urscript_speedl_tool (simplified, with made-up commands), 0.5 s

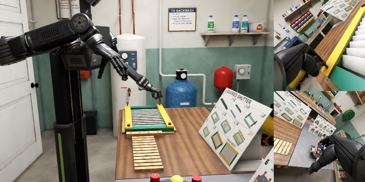R -88 126 816, 0 100 0, 95 0 -33, 81, tips 13 -10 103, 18 89 104, 3 90 105, -11 90 102, -24 88 86. L 161 458 1734, 31 94 -16, -84 35 42, 0, tips 18 -37 68, 14 -44 106, 5 -37 62, -8 -34 56, -19 -32 50. Base. Camera 539, 0 21 98, 100 2 0

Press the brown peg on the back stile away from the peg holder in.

right: speedl(in_tool([0.000, -0.002, -0.001, 0.00, 0.00, 0.00]), a=5)
right: rq_move(0)
right: set_thumb([0.000, 0.000, 0.000])
right: set_index([0.000, 0.000, 0.000])
right: set_middle([0.000, 0.000, 0.000])
right: set_ring([0.000, 0.000, 0.000])
right: set_little([0.000, 0.000, 0.000])
left: speedl(in_tool([0.000, 0.004, 0.010, 0.00, 0.00, 0.00]), a=5)
left: rq_move(255)
left: set_thumb([0.000, 0.000, 0.000])
left: set_index([0.001, 0.003, 0.000])
left: set_middle([0.000, 0.000, 0.000])
left: set_ring([0.000, 0.000, 0.000])
left: set_little([0.000, 0.000, 0.000])
set_base([0.000, 0.000, 0.000])
